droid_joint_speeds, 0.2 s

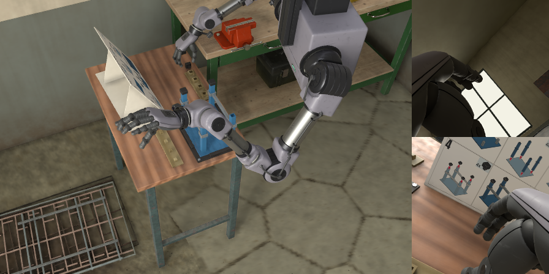R joints -31 64 102 75 -29 -11, 361 -495 127, -3 14 -99, 97 24 0, 47, tips 15 16 125, 23 78 125, 5 78 125, -11 40 66, -27 37 59. L joints 20 9 124 158 47 -167, 626 257 530, 83 35 -43, -44 -4 -90, 96, tips 15 12 123, 26 -105 124, 5 -106 125, -16 -106 122, -40 -102 103. Torso joints 597. Base. Camera 584 1163 1569, -12 -63 -76, -98 18 1

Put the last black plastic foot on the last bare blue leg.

[0.44, -0.12, -0.97, 1.38, -0.36, -1.58, 0.51, 0.000, 0.000, 0.000, 0.000, 0.000, 0.000, 0.000, 0.000, 0.000, 0.000, 0.000, 0.000, 0.000, 0.000, 0.000, 0.00, 0.00, 0.00, 0.00, 0.00, 0.00, 0.00, 0.000, 0.000, 0.000, 0.000, 0.000, 0.000, 0.000, 0.000, 0.000, 0.000, 0.000, 0.000, 0.000, 0.000, 0.000, 0.000, 0.000, 0.000, 0.00]
